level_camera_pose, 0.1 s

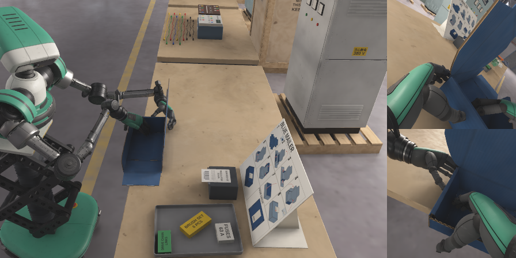R -246 983 1422, -4 93 36, 100 4 3, 93, tips 15 -6 124, 20 103 125, 4 100 125, -13 101 122, -28 100 105. L -131 961 1458, -37 29 -88, -93 -5 37, 83, tips 15 2 124, 21 -96 126, 4 -96 125, -12 -96 122, -27 -96 106. Base. Camera 1012, 2 56 83, 100 -4 0
R439746605496593536600504503093t500500500i500500500m500500500r500500500l500500500 L467740614463529412407495537083t500500500i500500500m500500500r500500500l500500500 B500500500

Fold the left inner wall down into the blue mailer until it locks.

R438746609495593536600504504093t500499500i501498501r500501500l500501500 L467741614465529411407497536081t499498500m500499500
